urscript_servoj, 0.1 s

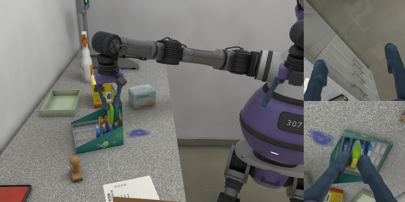R joints 107 54 -88 39 -96 108 -59, 541 -613 171, 0 0 -100, 69 -72 0, 14. L joints 123 -4 -94 67 -57 97 -108, 438 -82 240, 0 0 -100, 0 100 0, 100. Torso joints 196. Camera 1213 -182 607, -82 -34 -47, -39 92 2
servoj([1.8620, 0.9391, -1.5272, 0.6891, -1.6762, 1.8841, -1.0261]) # right
rq_move(218) # right
servoj([2.1494, -0.0776, -1.6455, 1.1704, -0.9920, 1.6867, -1.8814]) # left
rq_move(0) # left
set_torso([0.196])

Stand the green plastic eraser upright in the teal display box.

servoj([1.8786, 1.0191, -1.5303, 0.7111, -1.6883, 1.9106, -1.0853]) # right
rq_move(230) # right
